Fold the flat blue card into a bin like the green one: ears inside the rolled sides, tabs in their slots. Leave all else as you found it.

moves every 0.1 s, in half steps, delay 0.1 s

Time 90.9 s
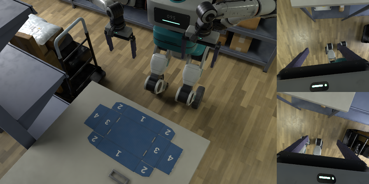C555 R462731476500600500411500545128e422676539 L553712439500600500411500545128e624660461

hold
B500500504
B500500516
B500500531
L503500500 B500500545
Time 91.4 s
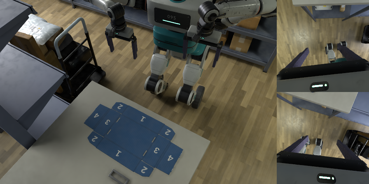C555 R465731474500600500409500542128e422676536 L557712440500600500409500542128e625660463

R501500499 L503500500 B500500556
R501500499 B500500565
B500500570
R503500500 B500500571
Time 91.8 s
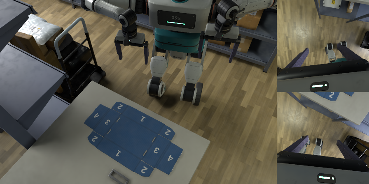C555 R479731460500600500403500526128e426676516 L576712443500600500403500525128e639660477

L501500501 B500500568
R500500500 B500500562
L500500500 B500500552
B500500540
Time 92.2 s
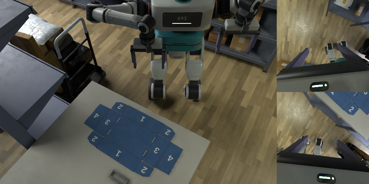C555 R499731449500600500400500506128e436676492 L597713452500600500400500506128e652660498

R497500500 B500500526
L499500499 B500500511
R497500500 L496500499 B506500495
B517500479
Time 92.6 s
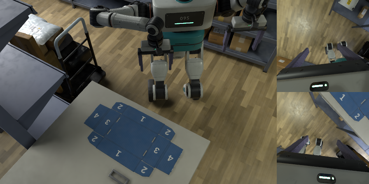C555 R505731446500600500400500499128e441676483 L603712455500600500400500499128e656660508

B529499464
R499502499 L500502494 B540498451
R497502500 L497500497 B549497441
B555497434
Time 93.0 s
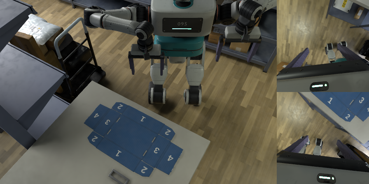C555 R492731438500600500401500512128e434676482 L590712435500600500401500511128e650660485

R499502499 B557497430
B556497431
B553496435
B546497443
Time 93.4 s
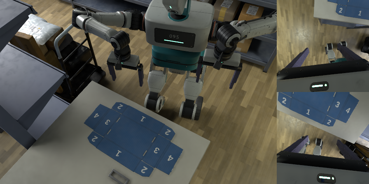C555 R468731427500600500405500532128e420676483 L563713403500600500405500532128e632659440

B537498454
B526499468
B514500483
R503498500
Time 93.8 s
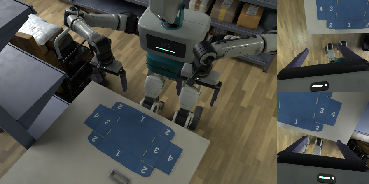C555 R451731423500600500410500544128e411676484 L543713387500600500410500543128e614659412

L506498503
hold
hold
hold
